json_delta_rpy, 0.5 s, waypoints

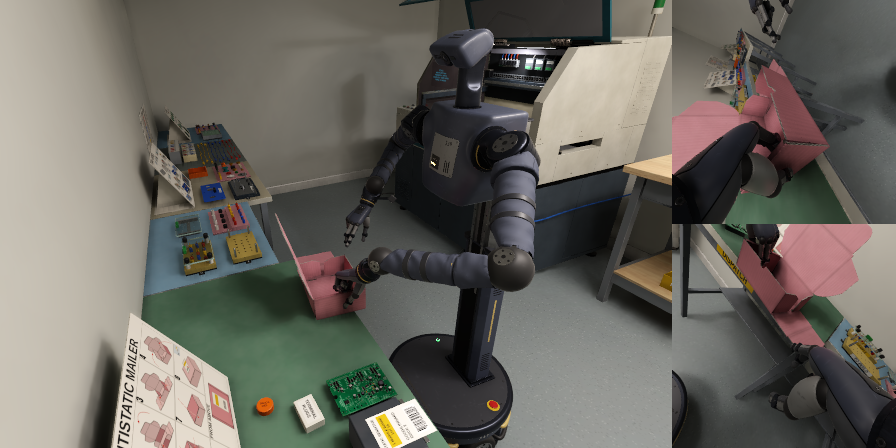R 297 -246 887, 3 2 -100, 90 42 4, 71, tips 21 33 125, 24 131 110, 4 106 125, -10 40 67, -21 39 60. L 496 108 897, 42 4 -91, -5 100 3, 3, tips 13 -38 123, 23 -56 123, 8 -56 123, -10 -43 56, -22 -42 51. Base. Camera 790 947 1613, -28 -85 -45, -94 34 -5

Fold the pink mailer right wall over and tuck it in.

{"right": {"position": {"x": 2.0, "y": 0.4, "z": -0.7}, "rotation": {"roll": 0.0, "pitch": 0.2, "yaw": 0.0}, "thumb": {"thumb_x": 0.1, "thumb_y": -0.3, "thumb_z": -0.2}, "index": {"index_x": 0.3, "index_y": 3.1, "index_z": -2.7}, "middle": {"middle_x": 0.4, "middle_y": 0.1, "middle_z": 0.0}, "ring": {"ring_x": 0.0, "ring_y": 0.2, "ring_z": -0.2}, "little": {"little_x": 0.2, "little_y": 0.0, "little_z": -0.1}}, "left": {"position": {"x": -1.6, "y": 3.8, "z": -15.5}, "rotation": {"roll": 0.6, "pitch": 1.1, "yaw": 0.1}, "grip": 0.15, "thumb": {"thumb_x": 0.4, "thumb_y": 8.6, "thumb_z": 0.2}, "index": {"index_x": 0.1, "index_y": -7.1, "index_z": 0.5}, "middle": {"middle_x": 0.6, "middle_y": -6.6, "middle_z": 0.1}, "ring": {"ring_x": 0.0, "ring_y": 0.4, "ring_z": 0.9}, "little": {"little_x": 0.5, "little_y": 0.0, "little_z": 0.5}}}
